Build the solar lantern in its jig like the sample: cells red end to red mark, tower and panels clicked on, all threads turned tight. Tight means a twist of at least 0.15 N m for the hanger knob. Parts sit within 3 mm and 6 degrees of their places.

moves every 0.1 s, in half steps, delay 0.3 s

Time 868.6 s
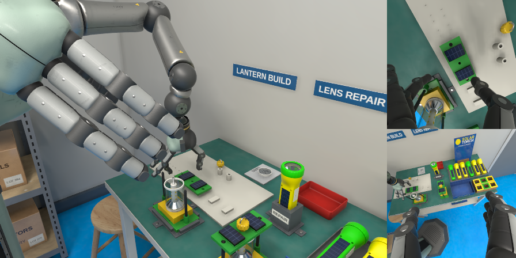C524 R479527315559573535547504412126t500425645i523574647m500574647r477574647e392497237 L490625448503599509597494523078t500548645i523397629m500452646r477401633e463512498

L512528514492470502500
L504528507496482500500
L501516502
L498504501
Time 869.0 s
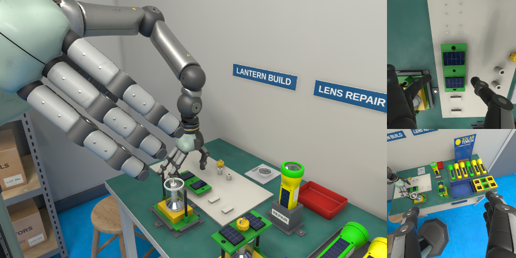C524 R479527315559573535547504412126t500425645i523574647m500574647r477574647e392497237 L494631454498600500582501557078t500548645i523397629m500452646r477401633e459516502

hold
hold
L497504499t500496500m500504500
L497512499t500495500m500505500
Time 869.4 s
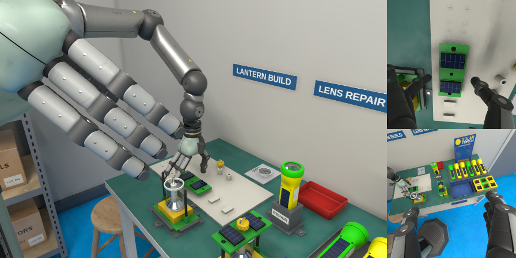C524 R479527315559573535547504412126t500425645i523574647m500574647r477574647e392497237 L494634454499600499579502561078t500548645i523397629m500452646r477401633e459517502

L498518501m500505500
L498520501m500505500
L497520499m500505500
L497516499t500497500m500505500
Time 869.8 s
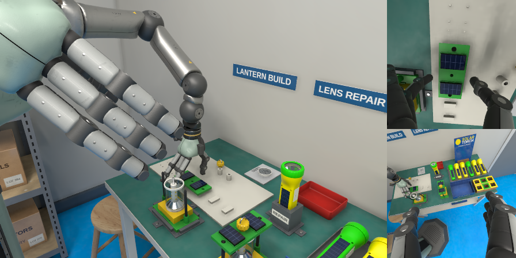C524 R479527315559573535547504412126t500425645i523574647m500574647r477574647e392497237 L494636454499600499579502561071t500545645i523397629m500456646r477401633e460519501

L498512501t500496500m500505500
L498506501t500496500m500505500
Lt500495500m500505500
Lt500495500m500505500
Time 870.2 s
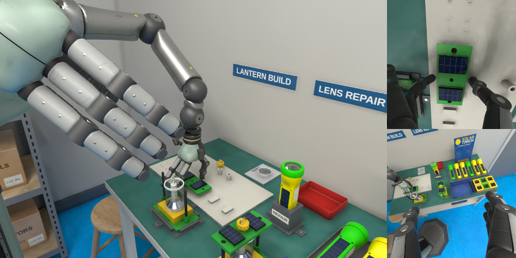C524 R479527315559573535547504412126t500425645i523574647m500574647r477574647e392497237 L494640454499600499579502561063t500543645i523397629m500462646r477401633e461521500

Lt500499500m500501500
Lt500494499i500502501m500510499r500497497
Lt500487498i500505504m500520496r500501500
Lt500482496i500506505m500528492r500504503
L499496498i500506505m500526492r500505504e506494495
L497480499t500480496i500506505m500527492r500504503e504486498
